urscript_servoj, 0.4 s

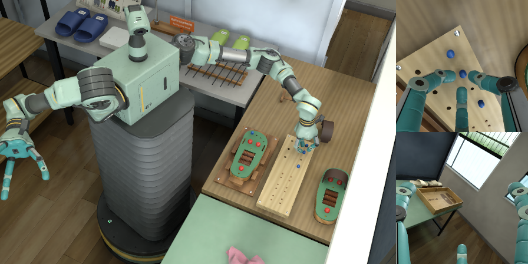R joints 145 15 63 137 69 135 94, 207 -621 1342, 77 -63 -7, -64 -77 -1, 142, tips 0 -82 147, 71 41 147, -71 41 147. L joints 72 49 -76 77 -137 98 14, 589 384 875, 14 4 -99, 95 28 14, 22, tips 0 19 147, 17 -10 147, -16 -10 147. Torso joints 374. Base. Camera 964 -829 2268, -41 52 -75, 76 65 4
servoj([2.5333, 0.2606, 1.1063, 2.3931, 1.2114, 2.3620, 1.6476]) # right
rq_move(0) # right
set_thumb([0.000, -0.082, 0.147]) # right
set_index([0.071, 0.041, 0.147]) # right
set_middle([-0.071, 0.041, 0.147]) # right
servoj([1.2617, 0.8545, -1.3217, 1.3447, -2.3968, 1.7171, 0.2413]) # left
rq_move(215) # left
set_thumb([0.000, 0.019, 0.147]) # left
set_index([0.017, -0.010, 0.147]) # left
set_middle([-0.016, -0.010, 0.147]) # left
set_torso([0.374])
set_base([0.000, 0.000, 0.0000])

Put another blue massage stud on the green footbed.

servoj([2.5369, 0.2609, 1.1048, 2.3932, 1.2092, 2.3614, 1.6460]) # right
servoj([1.2892, 0.7486, -1.3661, 1.0826, -2.3136, 1.7782, 0.0582]) # left
set_base([0.000, 0.000, -0.0002])
